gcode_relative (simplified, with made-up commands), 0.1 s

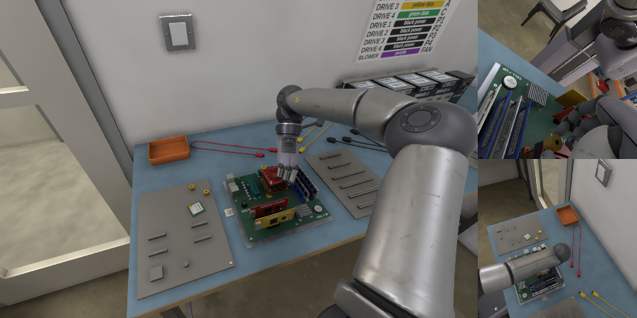R 393 -349 59, 0 -1 -100, -80 60 -1, 11, tips 14 23 91, 14 56 91, 6 37 62, -8 34 55. Base. Head -30 42. Camera 124 -44 477, 64 -37 -67, -50 -87 0

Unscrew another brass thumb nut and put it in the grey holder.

G91 G1 X0.4 Y-0.7 Z0.1 A-0.2 B-0.1 C-12.5 S11.3
